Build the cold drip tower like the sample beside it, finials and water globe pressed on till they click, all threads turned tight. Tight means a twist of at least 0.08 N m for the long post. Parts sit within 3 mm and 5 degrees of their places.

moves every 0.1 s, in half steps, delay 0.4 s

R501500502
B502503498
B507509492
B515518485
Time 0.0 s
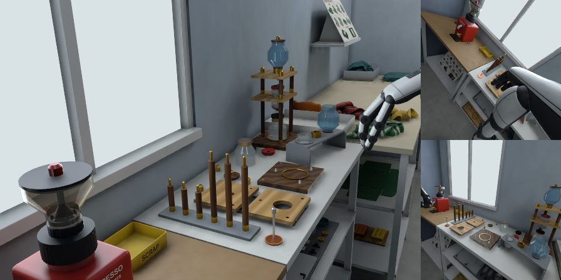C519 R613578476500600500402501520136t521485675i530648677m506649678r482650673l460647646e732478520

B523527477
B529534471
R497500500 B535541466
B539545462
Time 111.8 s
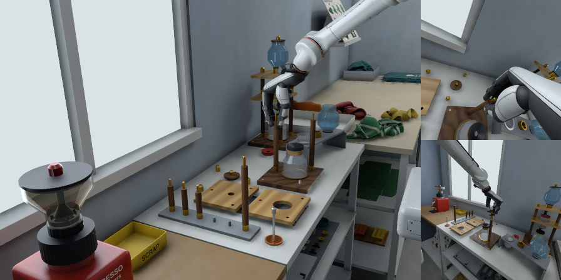C519 R554593587500600500448500585006t521552676i535579679m509580677r486561579l469559572e639479495

R502498499500574500500
R500498500502586499500
R499498498500594497500
R499498498497598497500
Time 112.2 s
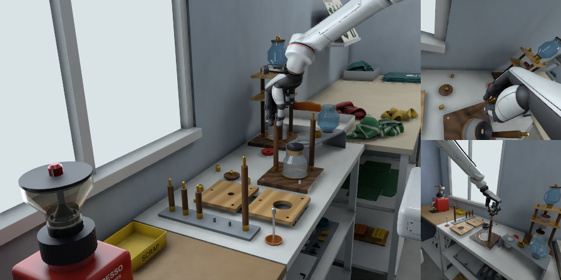C519 R554593587500600500475500597006t521552676i535579679m509580677r486561579l469559572e636480495

R500498500497596500500
R500498500497598500500t505516495
R500498500496596498500
R500498500496596498500
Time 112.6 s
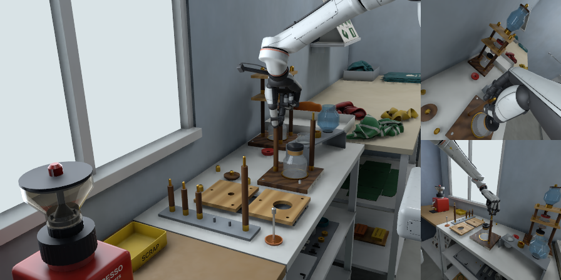C519 R554593587499600501537500593006t521552676i535579679m509579677r486561579l469559572e624484499

R501498502497596500500
R501498502498594501500
R501498502497594503500
R501498502497574503500
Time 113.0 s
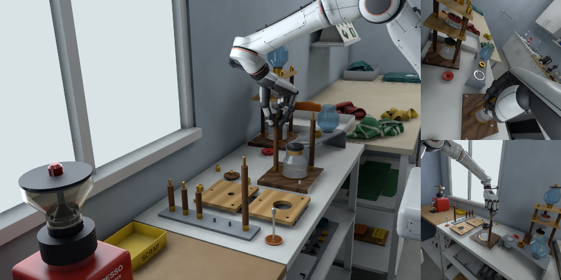C519 R554592587500600501594500535006t522551676i535579678m509579677r486561579l469559572e607496510

R501498502497538503500
R502498499
hold
hold
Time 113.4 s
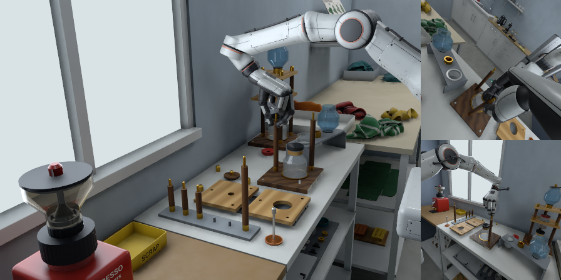C519 R553593587501600501594500466006t522551676i535578678m509579677r486561579l469559572e598513524

R502498499498502501500t502508498i498495498m500497499
Rt499500500i500499500m500499500
Rt500499500i500501500m500501500
R502498499500496500500t500499500i500502500m500502500
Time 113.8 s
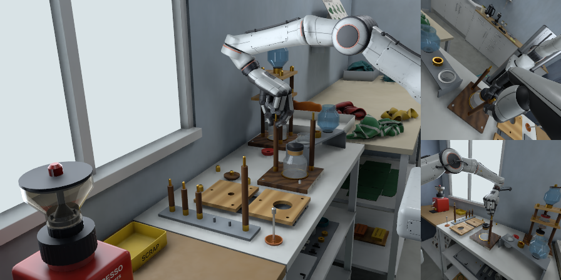C519 R553592587500600501591500458006t522552676i535579678m509579677r486561579l469559572e598517528

R502498499500488500500t500498500i500502500m500503500
R503498497500476500500t500498500i500503500m500503500
R503498497500448500500t500494500i500509499m500507500r500498505l501498505
R502498496500420500500t500496500i499507499l500498504
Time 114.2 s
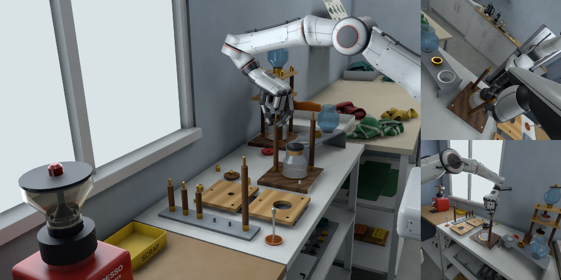C519 R553592587500600500590500457009t521550677i535580679m509580678r486561579l469559572e598517528

R501496494500408500500t500498500m500504500r500497510l501497508
R502496496501404502500i499500500l500499504
R502496496503402500500r499500505
R502496496503404500500r500500503l500500502
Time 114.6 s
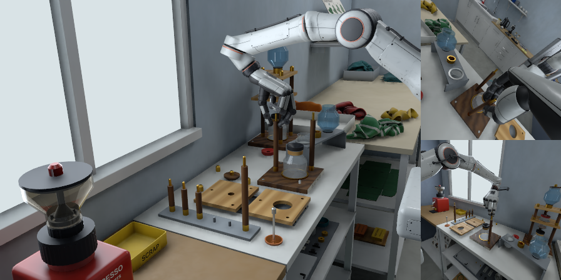C519 R554593587500600500599500486019t521546677i535586678m509586678r486560582l469558574e599513524

R502496496502406499500r500500503
R505496496503406500500l501500502
R506496498501404502500r500499502l501500502
R506496498501404502500l501500502
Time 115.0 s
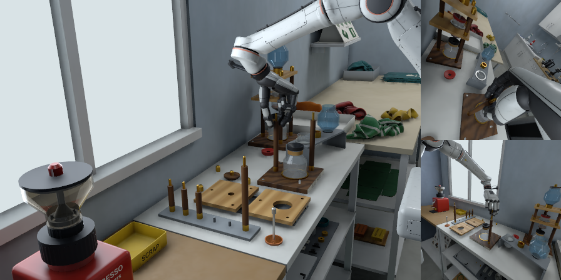C519 R554593587500600499582500557022t521545677i534588678m509589678r486558590l469556580e608496510

R504496499501408502500l500500502
R503498497501420502500l500499502
R504498499500434503500
R504496499500444503500
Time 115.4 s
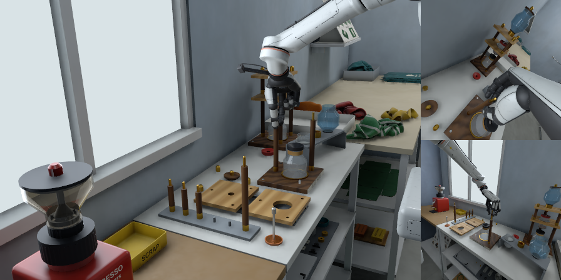C519 R554593587501600499523501597022t521545677i534588678m509589678r486557593l470556583e624484500

R504494502503456503500
R503496500503462503500
R504498502500466503500
R504500502498470501500
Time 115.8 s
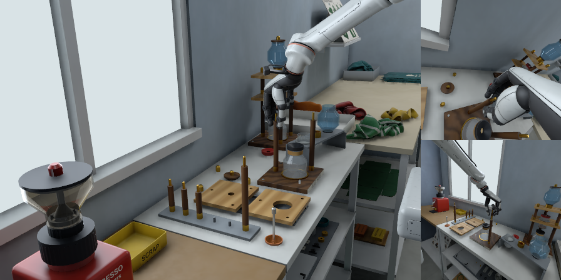C519 R554593586501600499466501594022t521545677i534588678m509589678r486557594l469555585e636480495

R503500500498472501500
R503498500498472501500
R503498500498468501500
R501498502498468501500
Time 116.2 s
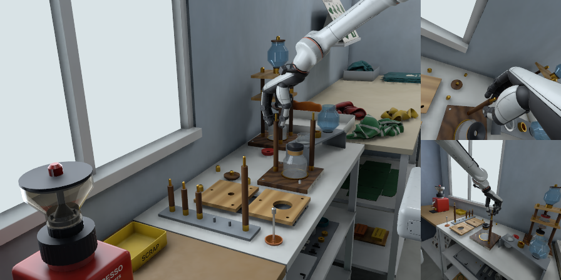C519 R554592586501600500440500580022t521545677i534588678m509589678r486557594l469555585e639479495

R501498502500464500500
R502498499500462500500
R502498499498456501500
R501498502498448501500
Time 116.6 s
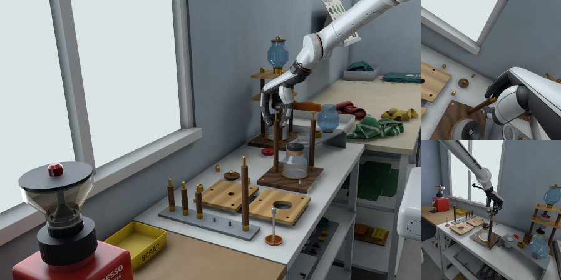C519 R555593587501600500423501564022t521545677i534588678m509589678r486557594l469555585e639480497

R501498502498442501500
R501498502498428501500
R501498502496420501500
R501500502497412500500
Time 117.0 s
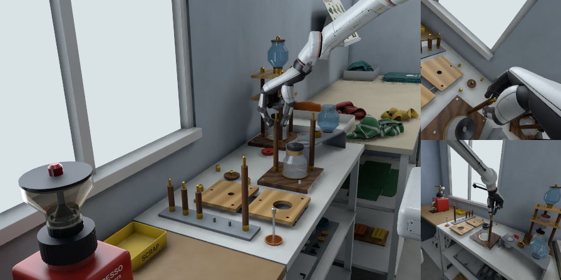C519 R555592587501600501409501541022t521545677i534588678m509589678r486557594l469555585e638481501

R501500502497408500500
R501500502496408498500
R503502500496406495500
R502502499496438495500
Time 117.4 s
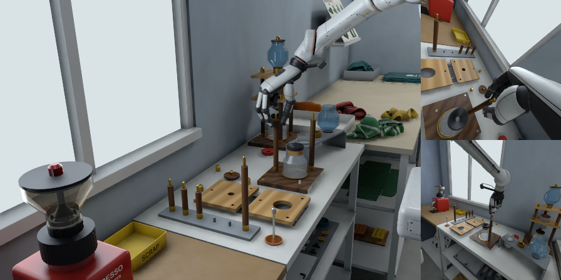C519 R554592587500600502402500480022t521545677i534588678m509589678r486557594l469555585e634486513

R500500497496474498500
hold
hold
R502500499500500497500t500501500i500499500m500499500
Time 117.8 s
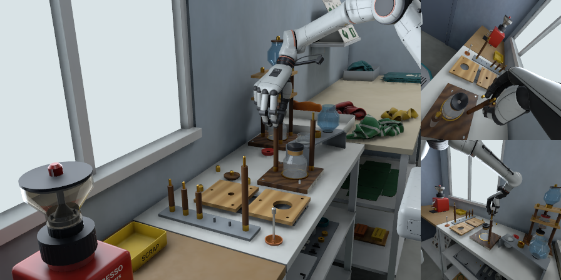C519 R554592588499600502437500423022t521545677i534588678m509589678r486557594l469555585e624498529

R502498499500498497500t500505500i500495500m500495500
R502498499
R502498499500502500500t500505500i500495500m500495500
Rt500504500i500495500m500495500
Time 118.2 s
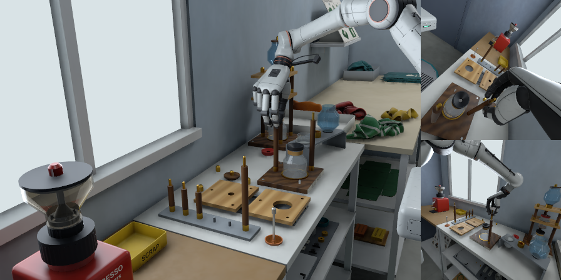C519 R554592588499600500441499419022t521545677i534588678m509589678r486557594l469555585e622502532

R502498499500504500500t500504500i500495500m500495500
R502498499500510500500t500501500i500499500m500499500
R503500497500520500500t501507497i499497498m500498498r500501498l501501498
R503500497501550502500t501514495i498494497m500495496r500500496l501501496
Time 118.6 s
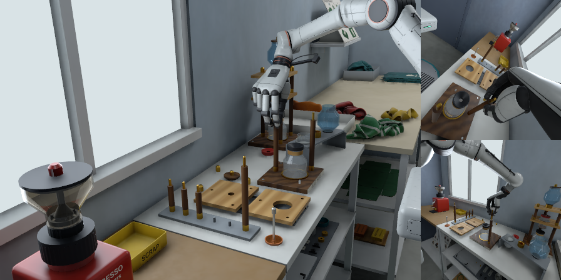C519 R554592588500600500441500419011t521550677i534583678m509583678r486557594l469555585e621502532

R503498497501580502500t502518494i498492497m500492496r500500496
R503496495501594502500t502516495r500500496l501501496
R502496496503596503500t503515495m499493497r500500496l501501496
R502496496503590503500r500500496
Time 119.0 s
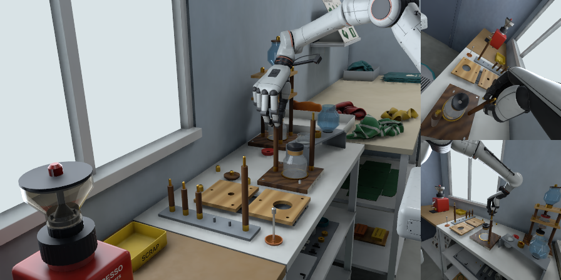C519 R554592588501600500431500428008t521551676i534581678m509582678r486557593l470556584e623500531

R502496496504584502500r500501496l500501497
R502496496504572502500r500501496l500501497
R502496496504562502500
R500498497503552500500r499501496l500501497
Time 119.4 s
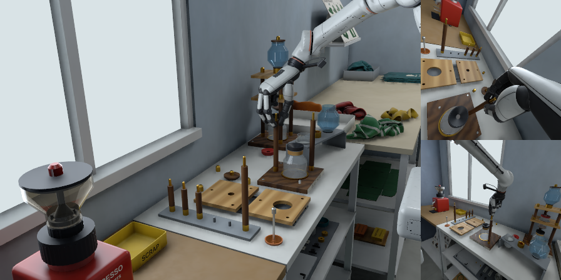C519 R554593587501600499401501489007t521553676i534581678m509581677r486557587l470557578e632488517

R500498497503546500500
R500498497504540499500
R502498499503536497500r500502499l500501499
R502498499502532499500
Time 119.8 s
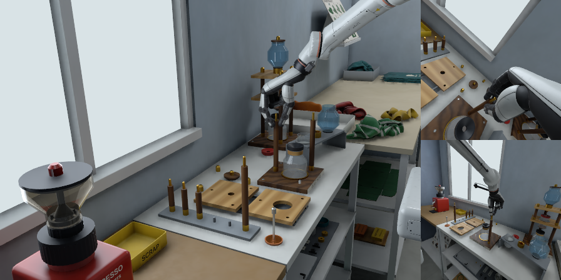C519 R555593587500600499409500541006t521553676i534581678m508581677r486558583l470558575e638481503

R502498499500530500500
R502498499500530500500i498492497r499502499
R502498499502530499500
R502498499502532499500
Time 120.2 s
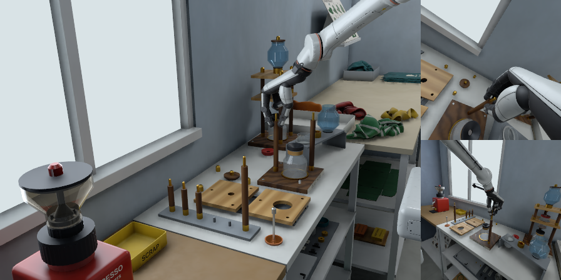C519 R555593587500600499425500566006t521553676i534581678m508580677r486559580l469560573e639480498

R502498499500532500500
R502498499500536500500
R502498499502542499500
R500498500502552499500
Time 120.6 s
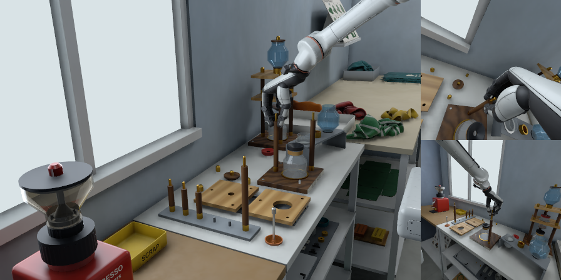C519 R554593587500600500442500582006t521553676i534581678m508580677r485561579l469560572e639479495

R500498500502560499500
R500496500499572498500
R501496502499584498500
R501498502500592497500
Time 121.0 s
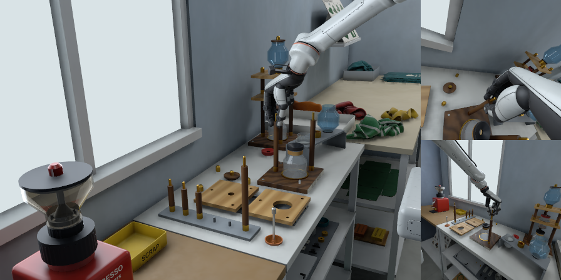C519 R554593586499600500469500595006t521553676i534581678m508580677r485561579l469560572e637479494

R500496500500594497500t503515495i498491497m500495498
R501496502499596498500
R501498502497596500500
R501498502497596500500
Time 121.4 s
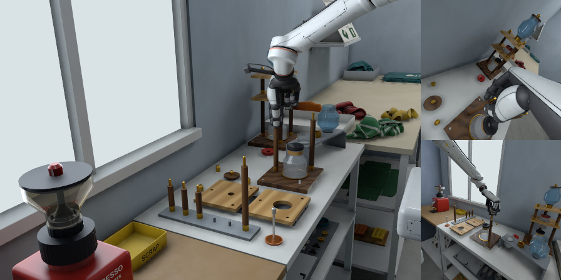C519 R554593587499600500527500596006t521552676i534581678m508580677r485561579l469560572e628482497

R503498503497598500500
R503498503497596500500
R504496502497594500500
R504496502497596503500
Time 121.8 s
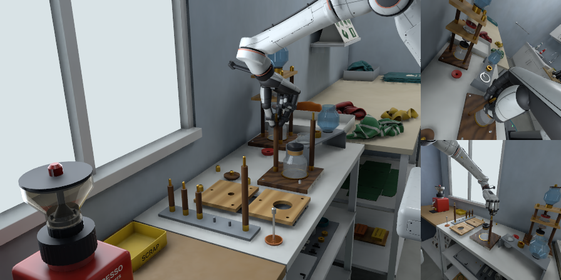C519 R554593587499600501584500554006t521552676i534580678m508580677r485561579l469560572e612492507

R503498500497576503500
R503498500497540503500
hold
hold
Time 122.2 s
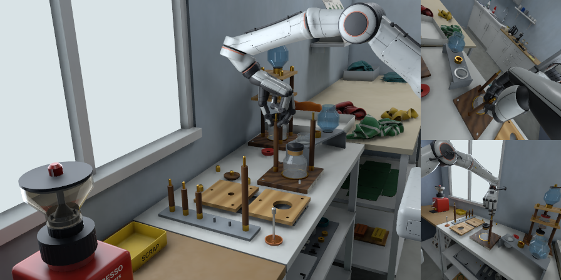C519 R553593587501600502599499483006t521552676i534580678m508580677r485561579l469560572e600509521

R502496499498500501500t503513496i498494497m500497498
R503496497500502500500t501505498i499498499m500499499
Rt500499500i500501500m500501500
R503496497498496501500t500499500
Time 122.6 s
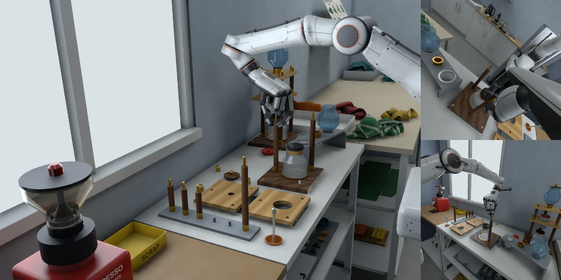C519 R553593587500600501591500458006t521552676i534580678m508580677r485561579l469560572e598517528

R502498499498488501500t500499500i500502500m500502500
R502498499500478500500t500498500i500502500m500502500
R503498497500448500500t500496500i500505500m500505500r500499501l500499501
R503498497500420500500t501495500i500505500m500506500r501496504l501497504
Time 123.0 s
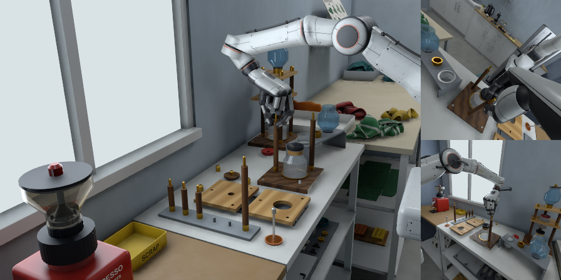C519 R553593587500600500590500457009t521550676i534581678m508581677r485561579l469560572e598517528

R501496494503406500500t501497500m500504500r500497509l502495506
R502496496503402500500m500502501r500498507l501498505
R502496496502402499500l500499503
R502496496502406499500r500500503l500500502
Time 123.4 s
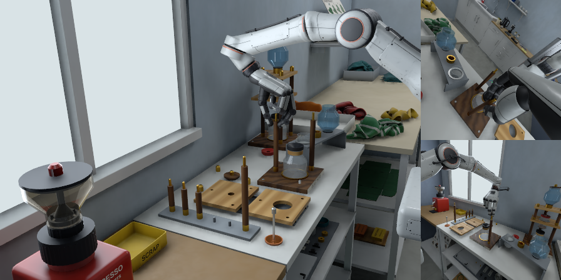C519 R554593587500600499599500486016t521547676i534585678m508585677r486560580l468559573e599513524

R502496496503404500500r500500503l501500502
R505496496501406502500r500500503l501500502
R506498498501402502500r500500503l501500502
R504498499501406502500r500500503l500500503
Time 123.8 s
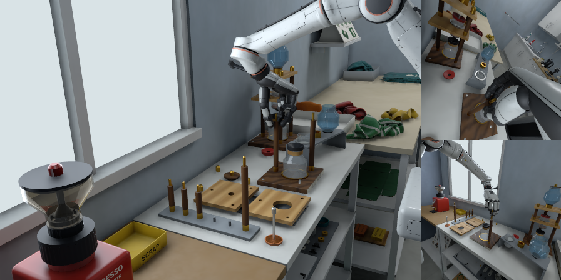C519 R554593587500600499588500548021t521545676i534588678m508588678r486557588l469556579e608496510

R503496497501408502500
R503496497501420502500l500500502
R504496499501434504500l501500501
R506498501501446504500
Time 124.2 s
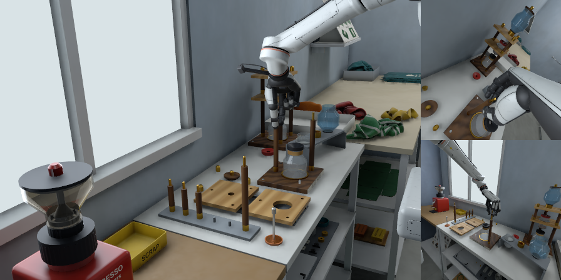C519 R554593587501600499523501597022t521545676i534588678m508588678r486557592l470555582e624484500

R504496502501456502500
R503496500501462502500
R503498500500466503500
R504498502498468501500
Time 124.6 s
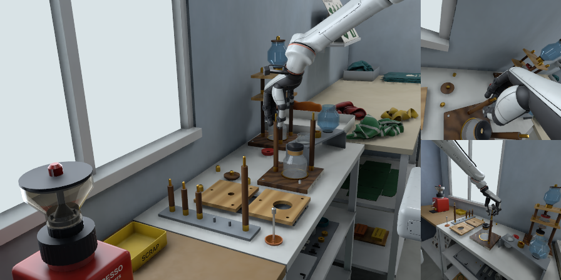C519 R554593586501600500466501594022t521545676i534588678m508588678r486557593l470555584e636480495

R504498502498470501500
R503500500500472503500
R501500502498470501500
R501498502498468501500
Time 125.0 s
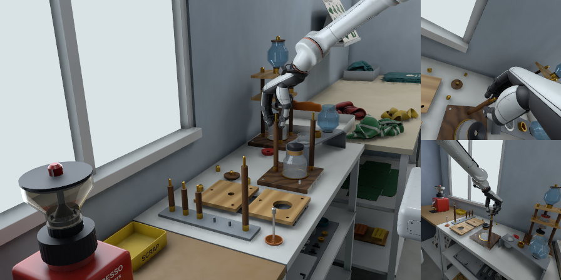C519 R554593586501600500443500582022t521545676i534588678m508588678r486557594l470555584e639479495

R500498500498464501500
R502498499498462501500
R503498500498456501500
R501498502498448501500
